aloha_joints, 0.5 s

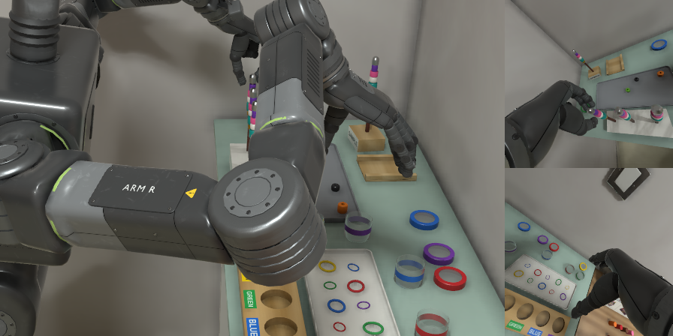R joints 110 35 -72 114 -107 101 -106, 470 -98 1055, 0 0 -100, 100 0 0, 96, tips 15 -12 123, 21 106 124, 4 106 125, -13 107 122, -28 104 102. L joints 135 96 -107 136 68 -91 63, 364 405 963, 0 0 -100, -90 -45 0, 19, tips 15 -30 125, 24 -64 126, 7 -64 125, -10 -41 63, -22 -39 57. Torso joints 207. Base. Camera 235 -1071 1584, 8 87 -48, 100 -7 4
[2.360, 1.677, -1.870, 2.377, 1.191, -1.595, 1.106, 0.20, 0.015, -0.030, 0.125, 0.024, -0.064, 0.126, 0.007, -0.064, 0.125, -0.010, -0.041, 0.063, -0.022, -0.039, 0.057, 1.923, 0.612, -1.254, 1.991, -1.862, 1.765, -1.846, 1.00, 0.015, -0.012, 0.123, 0.021, 0.106, 0.124, 0.004, 0.106, 0.125, -0.013, 0.107, 0.122, -0.028, 0.104, 0.102, 0.207, 0.000, 0.000, 0.000]

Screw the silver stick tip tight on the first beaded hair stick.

[2.326, 1.387, -1.948, 2.324, 1.214, -1.963, 1.934, 0.00, 0.015, -0.039, 0.125, 0.024, -0.054, 0.126, 0.007, -0.056, 0.125, -0.010, -0.040, 0.066, -0.021, -0.039, 0.059, 1.919, 0.612, -1.256, 1.992, -1.864, 1.763, -1.844, 1.00, 0.015, -0.012, 0.123, 0.021, 0.106, 0.124, 0.004, 0.106, 0.125, -0.013, 0.107, 0.122, -0.028, 0.104, 0.102, 0.208, 0.000, 0.000, 0.000]
